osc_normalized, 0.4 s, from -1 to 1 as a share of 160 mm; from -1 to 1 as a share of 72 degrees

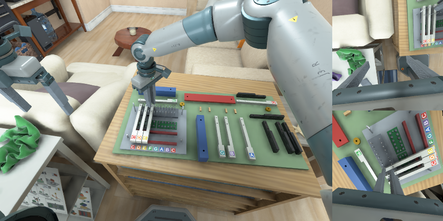R 589 121 80, -1 -1 -100, -83 56 0, 16. L 395 400 236, 0 0 -100, 0 -100 0, 128. Base. Camera 132 10 586, 64 6 -77, 9 -100 0

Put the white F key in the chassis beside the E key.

[0.126, 0.010, 0.000, -0.001, -0.005, -0.623, 0.76, 0.000, 0.000, 0.000, 0.000, 0.000, 0.000, -1.00, 0.000, 0.000, 0.000]
